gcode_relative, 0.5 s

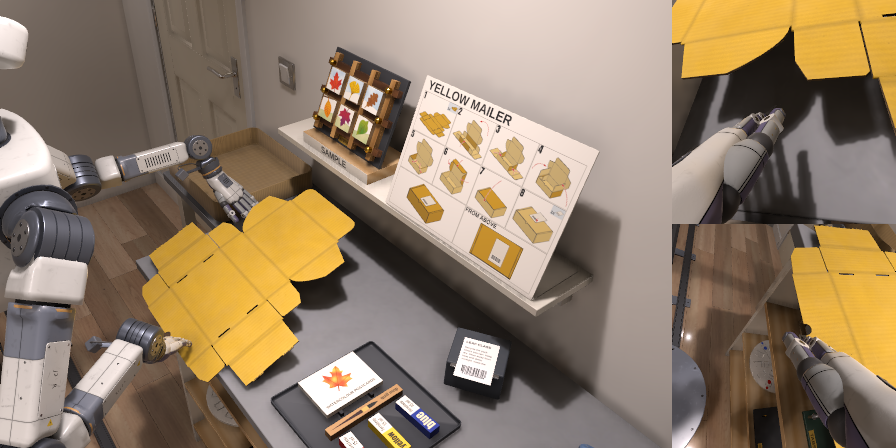R 203 -124 806, -7 -10 -99, 60 79 -12, 30, tips 56 104 74, 26 143 96, 4 155 100, -18 146 96, -40 123 85. L 597 266 857, -6 12 -99, -46 88 13, 30, tips 55 -104 74, 27 -144 96, 4 -154 102, -18 -145 98, -40 -123 85. Base. Camera -53 -1118 1899, 49 65 -58, 79 -61 -1

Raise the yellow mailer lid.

T1 G91 G1 X0.0 Y0.4 Z0.0 A0.0 B0.0 C0.0 S28.5
T1 M100 (middle) -0.4 -2.0 2.3
